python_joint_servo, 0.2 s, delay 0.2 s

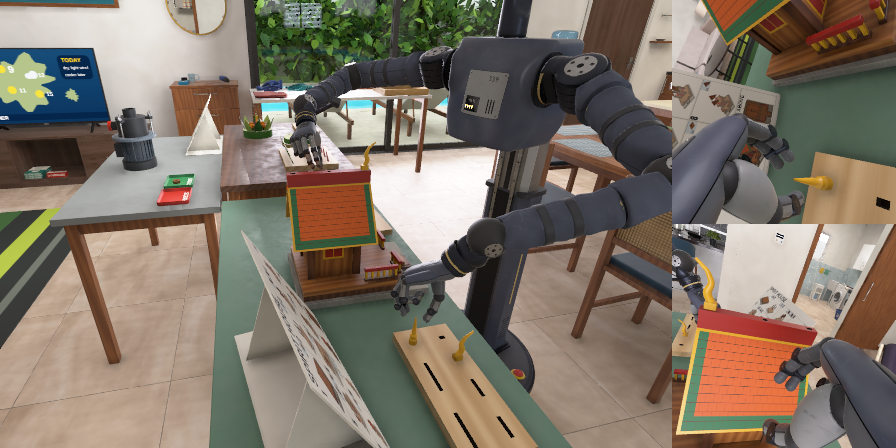R joints 65 72 -79 103 135 -36 -43, 506 -218 289, -3 50 -87, 67 65 35, 38, tips 15 20 124, 24 73 126, 6 73 125, -10 40 66, -22 39 60. L joints 51 58 -77 93 80 -33 -38, 538 258 104, 19 10 -98, -46 89 0, 31, tips 15 -24 124, 23 -70 125, 6 -70 126, -10 -40 66, -21 -39 60. Torso joints 765. Base. Camera 1028 725 632, -47 -76 -44, -85 52 1
right.servo_j([1.137, 1.252, -1.382, 1.793, 2.350, -0.622, -0.749])
right.gripper.move(0.038)
right.move_thumb(0.015, 0.020, 0.124)
right.move_index(0.024, 0.073, 0.126)
right.move_middle(0.006, 0.073, 0.125)
right.move_ring(-0.010, 0.040, 0.066)
right.move_little(-0.022, 0.039, 0.060)
left.servo_j([0.882, 1.012, -1.339, 1.619, 1.399, -0.574, -0.668])
left.gripper.move(0.031)
left.move_thumb(0.015, -0.024, 0.124)
left.move_index(0.023, -0.070, 0.125)
left.move_middle(0.006, -0.070, 0.126)
left.move_ring(-0.010, -0.040, 0.066)
left.move_little(-0.021, -0.039, 0.060)
torso.move(0.765)
base.move(0.000, 0.000, 0.000)

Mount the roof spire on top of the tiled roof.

right.servo_j([1.134, 1.252, -1.382, 1.792, 2.351, -0.621, -0.753])
right.move_thumb(0.014, 0.019, 0.124)
right.move_ring(-0.010, 0.041, 0.066)
right.move_little(-0.021, 0.039, 0.060)
left.servo_j([0.823, 0.944, -1.373, 1.499, 1.425, -0.480, -0.747])
left.move_middle(0.006, -0.070, 0.125)
left.move_little(-0.021, -0.038, 0.059)
torso.move(0.766)
